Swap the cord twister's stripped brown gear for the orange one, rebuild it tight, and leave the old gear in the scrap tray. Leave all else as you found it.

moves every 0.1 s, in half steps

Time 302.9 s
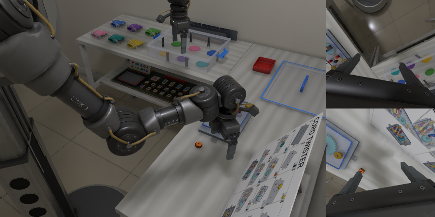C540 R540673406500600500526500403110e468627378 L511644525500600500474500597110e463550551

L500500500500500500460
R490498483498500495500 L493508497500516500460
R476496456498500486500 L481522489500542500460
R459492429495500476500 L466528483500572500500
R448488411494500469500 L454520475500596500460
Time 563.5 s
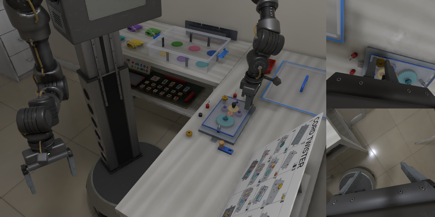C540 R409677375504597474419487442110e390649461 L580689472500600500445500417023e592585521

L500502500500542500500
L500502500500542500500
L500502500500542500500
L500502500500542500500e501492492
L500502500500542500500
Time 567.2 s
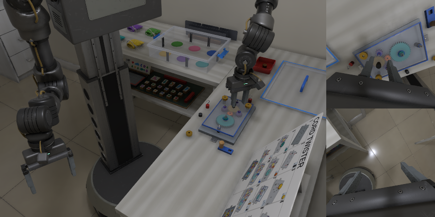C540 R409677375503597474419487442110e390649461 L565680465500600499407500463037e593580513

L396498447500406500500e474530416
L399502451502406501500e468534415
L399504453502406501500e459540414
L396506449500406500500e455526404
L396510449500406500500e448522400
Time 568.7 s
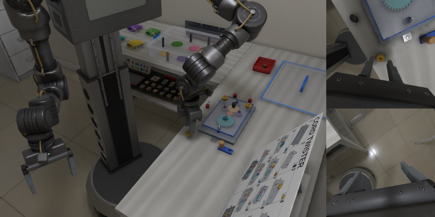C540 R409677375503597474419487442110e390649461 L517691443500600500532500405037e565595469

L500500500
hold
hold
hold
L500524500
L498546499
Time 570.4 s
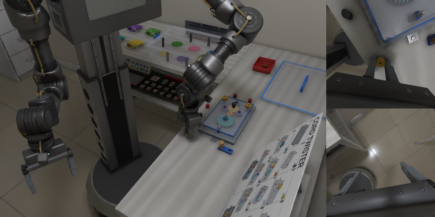C540 R409677375504597474419487442110e390649461 L517698443500600500531500405024e563600470

L511474500500480500500
L523448502500454500500
L541440501500422500500e540470524
L551450503500398500500e541468527
L560462503500384500500e541462527
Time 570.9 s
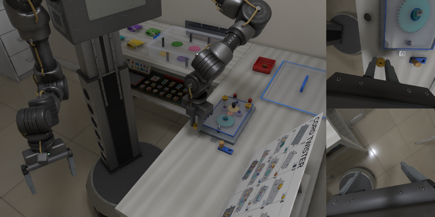C540 R409677375504597474419487442110e390649461 L525687443500600500577500436024e570595474

L562470504500380500500e539468530
L563478502500378500500e534484537
L560484503500378500500e530496542
L560490503500380500500e525500542
L556496503500386500500e520504539
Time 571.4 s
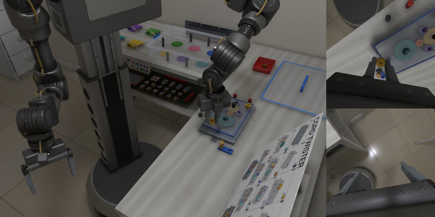C540 R409677375504597474419487442110e390649461 L540683443500600500595500531024e578591482

L548508501500404500500e513510534
L536516503500428500500e506512525
L520514500500460500500
hold
L500500500
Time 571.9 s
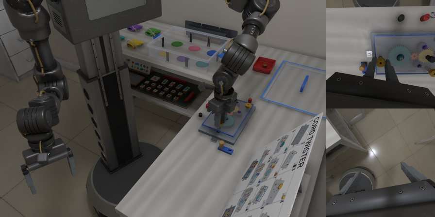C540 R409677375504597474419487442110e390649461 L546685443500600500574500567024e580593487

L499500502500500500500
hold
hold
L500502500
L498504499
L498508499
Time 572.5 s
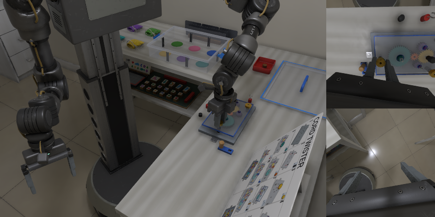C540 R409677375504597474419487442110e390649461 L546686443500600500574500568024e580593488

L498508499
L500510500
L500508500
L502510501
hold
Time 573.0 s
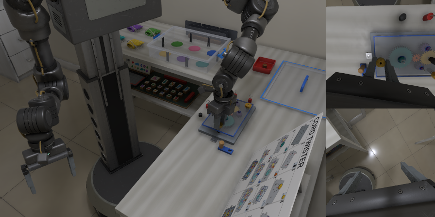C540 R409677375503597474419487442110e390649461 L546688443500600500574500567024e579594488

L500504500
L500500500
hold
hold
hold
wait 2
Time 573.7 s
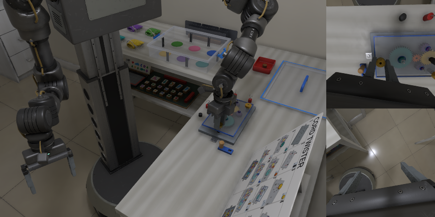C540 R409677375504597474419487442110e390649461 L546688443500600500574500567024e579595488

L500500500500548500500
L500500500500596500500
L500500500500626500500
L500500500500628500500e504472482
L500500500498632499500
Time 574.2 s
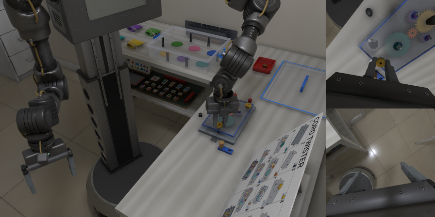C540 R409677375504597474419487442110e390649461 L546688443500600500600500491024e579591486

L500500500500632500500
L500500500500632500500e502472481
L500500500500628500500
L500500500500630500500
L500500500500630500500
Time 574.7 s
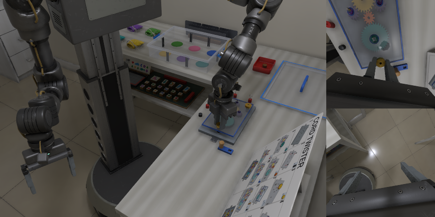C540 R409677375504597474419487442110e390649461 L546688443500600500538500408023e580585481

L500500500500632500500e497470477
L500500500500632500500
L500500500500630500500
L500500500500630500500
L500500500500630500500e499488493
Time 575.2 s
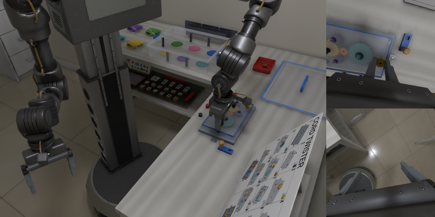C540 R409677375504597474419487442110e390649461 L546688443500600500435500424023e579578476

L500500500500630500500e499496497
L500500500500628500500e499496497
L500500500500630500500e501502503
L500500500500630500500
L500502500500632500500e501504503
